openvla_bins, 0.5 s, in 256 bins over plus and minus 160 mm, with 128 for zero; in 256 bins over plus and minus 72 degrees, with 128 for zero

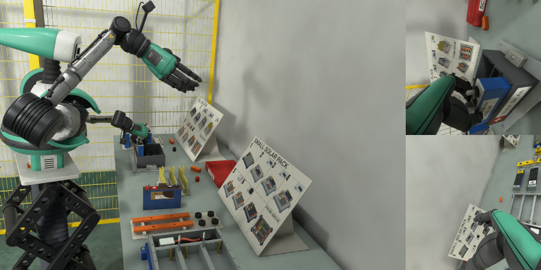R -48 -196 959, 60 15 78, 53 66 -53, 96, tips 15 -12 123, 21 106 124, 4 106 125, -13 107 122, -28 104 102. L -320 34 1617, -22 48 85, -96 2 -27, 21, tips 15 -27 125, 24 -63 125, 6 -63 126, -10 -43 56, -22 -42 51. Base. Camera 700, 7 -94 -33

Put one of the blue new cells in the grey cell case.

128 128 128 128 128 128 255 128 128 128 128 128 128 128 128 128 128 128 128 128 128 128 127 141 133 128 128 128 17 128 128 128 128 128 128 128 128 128 128 128 128 128 128 128 128 128 128
